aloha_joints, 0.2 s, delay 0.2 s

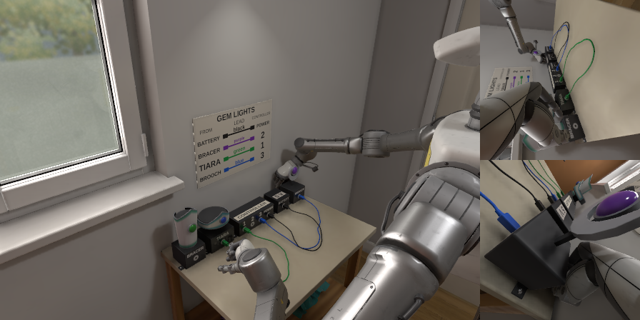R joints 47 45 -43 48 106 -51 -97, 761 -410 18, 37 -5 -93, 24 97 5, 1, tips 17 38 133, 17 61 134, 7 49 68, -11 47 60. L joints 16 64 -58 124 -13 -31 5, 547 233 121, 77 17 -61, -21 98 0, 16, tips 15 -28 134, 16 -74 135, 7 -47 80, -11 -43 71. Torso joints 804. Base. Camera 68 752 777, 58 -71 -41, -78 -63 -1
[0.276, 1.121, -1.012, 2.170, -0.229, -0.542, 0.089, 0.15, 0.015, -0.028, 0.134, 0.016, -0.074, 0.135, 0.007, -0.047, 0.080, -0.011, -0.043, 0.071, 0.812, 0.789, -0.755, 0.842, 1.850, -0.897, -1.692, 0.01, 0.017, 0.038, 0.133, 0.017, 0.061, 0.134, 0.007, 0.049, 0.068, -0.011, 0.047, 0.060, 0.804, 0.000, 0.000, 0.000]

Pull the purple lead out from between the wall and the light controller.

[0.274, 1.122, -1.011, 2.172, -0.230, -0.543, 0.089, 0.15, 0.015, -0.028, 0.134, 0.016, -0.073, 0.135, 0.007, -0.047, 0.080, -0.011, -0.043, 0.071, 0.795, 0.851, -0.765, 0.971, 1.831, -0.876, -1.598, 0.00, 0.018, 0.059, 0.125, 0.021, 0.043, 0.126, 0.007, 0.049, 0.067, -0.011, 0.047, 0.060, 0.804, 0.000, 0.000, 0.000]
